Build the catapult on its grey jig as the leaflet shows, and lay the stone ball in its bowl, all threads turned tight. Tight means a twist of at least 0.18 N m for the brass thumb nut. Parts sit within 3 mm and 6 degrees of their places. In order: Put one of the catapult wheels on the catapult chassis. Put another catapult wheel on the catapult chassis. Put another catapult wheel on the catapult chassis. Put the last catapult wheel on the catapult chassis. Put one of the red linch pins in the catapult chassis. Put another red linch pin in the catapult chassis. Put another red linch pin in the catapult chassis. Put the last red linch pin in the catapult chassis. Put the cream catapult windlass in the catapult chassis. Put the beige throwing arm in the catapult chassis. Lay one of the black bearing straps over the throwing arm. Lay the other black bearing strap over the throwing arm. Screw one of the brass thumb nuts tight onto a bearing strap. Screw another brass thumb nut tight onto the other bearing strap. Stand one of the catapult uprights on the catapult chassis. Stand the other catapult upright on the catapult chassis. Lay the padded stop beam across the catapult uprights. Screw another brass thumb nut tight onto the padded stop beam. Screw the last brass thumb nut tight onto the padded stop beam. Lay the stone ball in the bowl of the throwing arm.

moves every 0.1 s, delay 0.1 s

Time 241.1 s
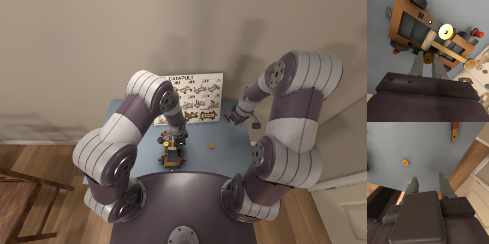C558 R564661348500600500585500553053e555548307 L492687334501600500488500599025e480564311 E500557

L500500499501556500500
L500500499501555500500
L500500499501554500500
L499500499501551500500
L499500500500545500500
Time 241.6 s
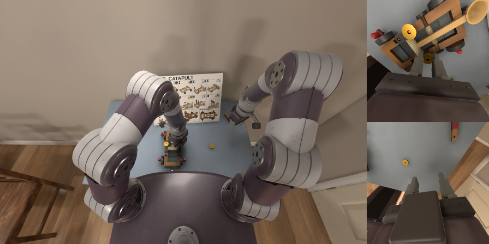C558 R563661348500600500585500553053e555548307 L492687334500600501572499569024e480564311 E500557

L499499500500527500500
hold
hold
hold
L500499499500515500500
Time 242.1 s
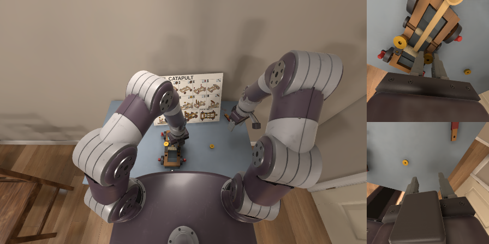C558 R563661348500600500585500553053e555548307 L492687334500600501590499543023e479564311 E500557

L500499499500526500500
L499499500501520500500
hold
hold
L500500499500501500500
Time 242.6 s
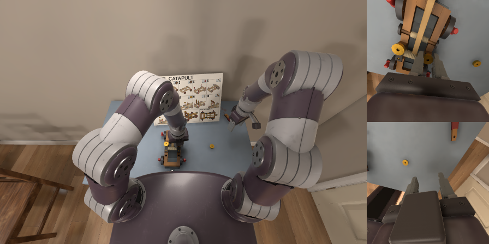C558 R563661348500600500585500553053e555548307 L492687334500600501598499520024e479564311 E500557

hold
R499499499 L499500499500501500510
hold
hold
L500499499
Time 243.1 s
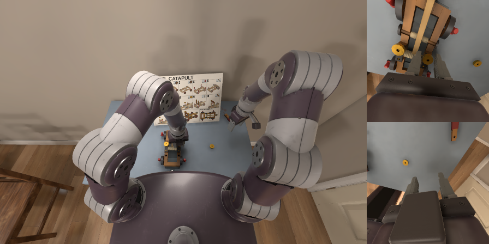C558 R563661348500600500585500553053e555548307 L492687334500600501598500519034e479564311 E500557

hold
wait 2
L499495499
L499491499
L499487499
L498484499
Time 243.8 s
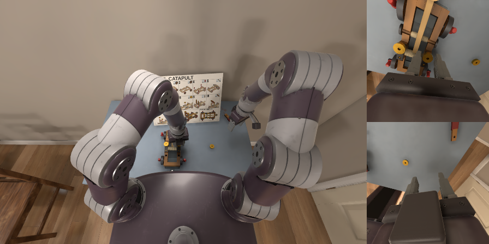C558 R563661348500600500585500553053e555548307 L492684334500600501598499519034e479562309 E500557

L495480502500497499500
L488476505500493500500
L476474513499486500500
L464472520499479500500
L456475524500475500500
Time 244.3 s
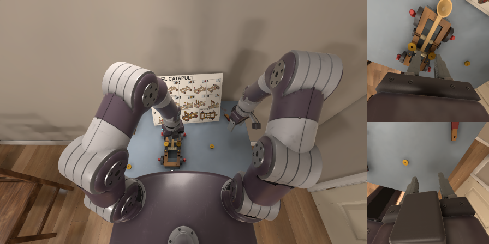C558 R563661348500600500585500553053e555548307 L485672338501600501594499534034e472555306 E500557

L452479526500474501500
L450485528499474501500
L449490529499474501500
L448496529500474501500
L447500529500474501500
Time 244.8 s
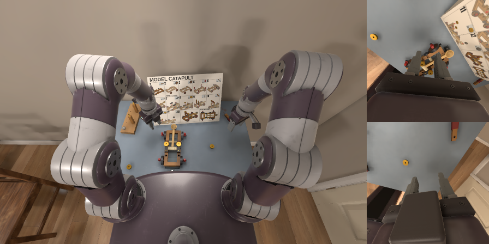C558 R563661348500600500585500553053e555548307 L459664352502600500568499573034e457551308 E500557

L447503529500474501500
L448506529500475502500
L449510529500475502500
L451514527500476501500
L459520523501479501500
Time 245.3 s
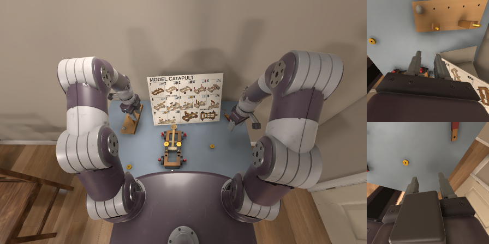C558 R563661348500600500585500553053e555548307 L429668369501600499523501597034e439562320 E500557

L469524517501484501500
L483521508501491501500
L494516502
L499508499
L501502499500500501500
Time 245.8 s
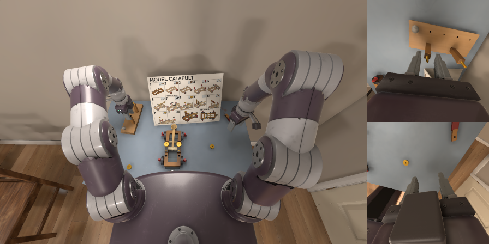C558 R564661348500600500585500553053e556548306 L420677374501600500508500600034e434571325 E500557

hold
L500500499
hold
L499503499
L498507499501500501500
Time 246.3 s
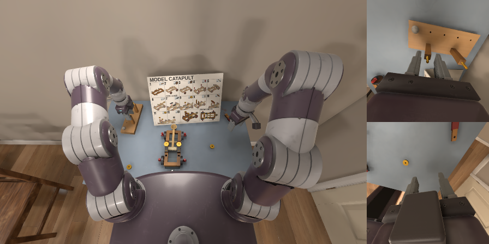C558 R564661348500600500585500553053e556548306 L420678374500600500508500600034e434572326 E500557

L498511499
L499513499
L499511499
L500508499
L500504499
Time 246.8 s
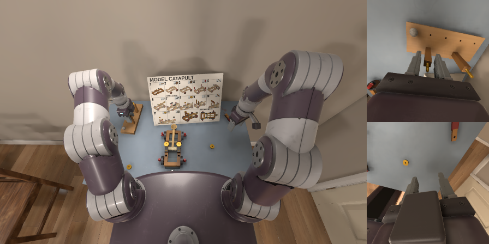C558 R564661348500600500585500553053e556548306 L419684374500600500508500600034e433575327 E500557

hold
hold
L500499499501500500466
hold
hold
hold
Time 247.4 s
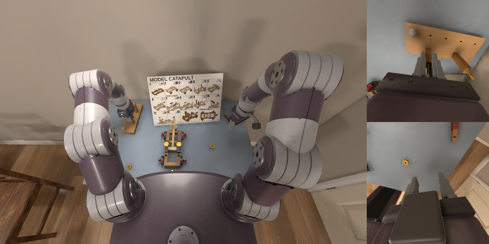C558 R564661348500600500585500553053e555548306 L419685374500600501508499600015e433576327 E500557

L501499499
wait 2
L500499499
hold
L500497499
L500493499
L500488499
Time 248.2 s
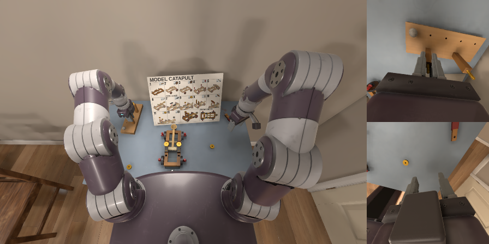C558 R564661348500600500585500553053e556548306 L419684373500600501508499600015e433575327 E500557

L500484499
L501479499
L501472499499499500500
L507464493
L516458484500499500500
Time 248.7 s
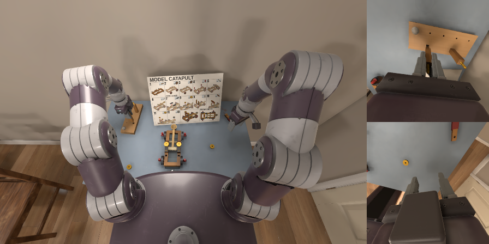C558 R564661348500600500585500553053e556548306 L419675373499600501508499600015e434569324 E500557

L527461473500498500500
L537472463499498499500
L543484457
L545493455498499499500
L545498455498498499500
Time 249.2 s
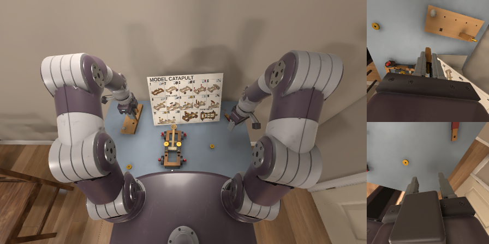C558 R563661348500600500585500553053e555548307 L435658359499600502505498600015e444552310 E500557

L545500455
L545500455499499499500
L545500455499499499500
L544505455499498499500
L542512457
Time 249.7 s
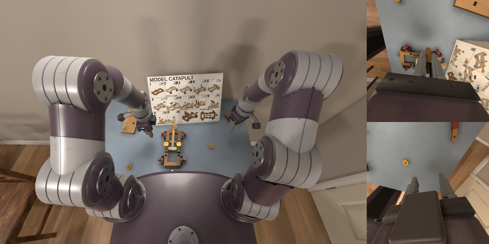C558 R563661348500600500585500553053e555548307 L462658334499600501502499600015e458543293 E500557

L535523464499499499500
L523534476499499499500
L512535487
L504526494
L501514497500499499500e506510513
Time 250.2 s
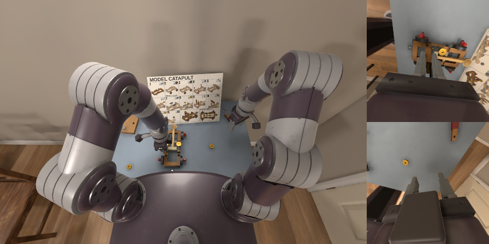C558 R563661348500600500585500553053e555548307 L475672321499600500500500600015e466549297 E500557

L500505498e503504507
Le501502502
hold
hold
L499501500501501500500
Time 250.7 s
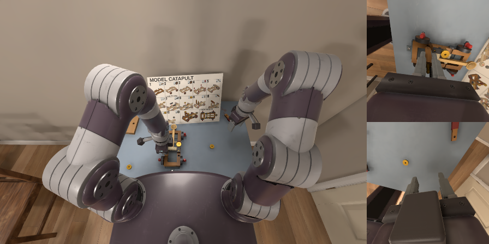C558 R563662348500600500585500553053e555549307 L476676320500600500499500600015e467552300 E500557

L498503500501501501500
L498504499
L499504499
L499504499
L500504499
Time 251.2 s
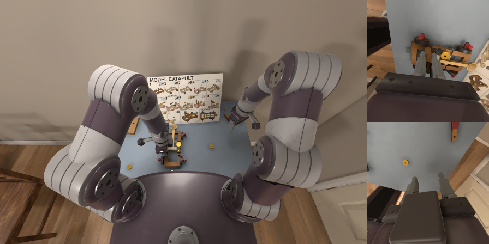C558 R563662348500600500585500553053e555549307 L475678321499600500500500600015e468554302 E500557

L500504499
L499503499
hold
hold
hold
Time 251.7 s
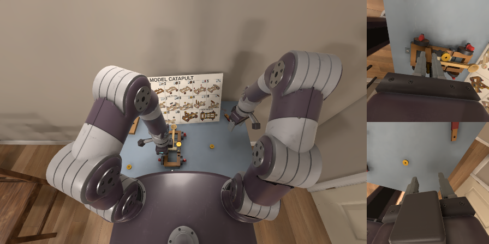C558 R563662348500600500585500553053e555549307 L475680321499600500500500600015e469555303 E500557

L500503499
L500507499
hold
L499501499500501500511
hold
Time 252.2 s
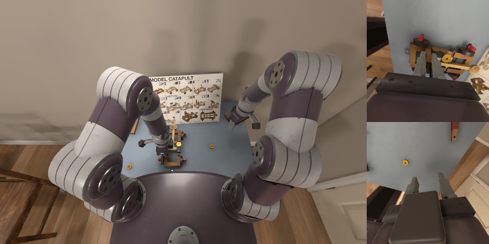C558 R563662348500600500585500553053e555549307 L475682321499600500500500600015e469557304 E500557

hold
hold
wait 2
L500494499
L500488499
L500484499
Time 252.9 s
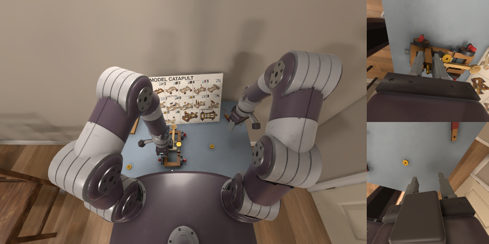C558 R563662348500600500585500553053e555549307 L475681320499600500501500600026e469556304 E500557

L500480499
L500477499
L499474500500499500508
L496469505501494500500
L490468511502488500500
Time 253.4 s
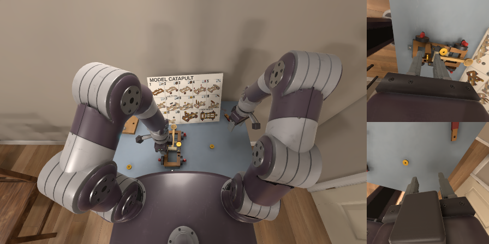C558 R563662348500600500585500553053e555549307 L475670321499600501500499600034e466548296 E500557

L479475525503480499500
L469484537504474499500
L464492545505472498500
L462496547505473498500
L462498546505474498500
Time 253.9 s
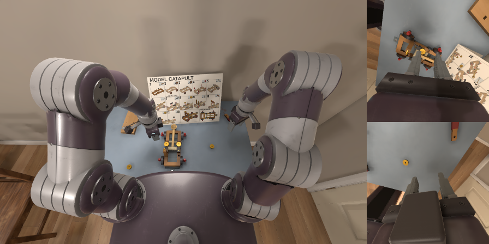C558 R563662348500600500585500553053e555549307 L463658336501600507464494593034e457543293 E500557

L462499546505474498500
L461500546505474498500
L461500547505474497500
L461500547505474496500
L461501547505474496500
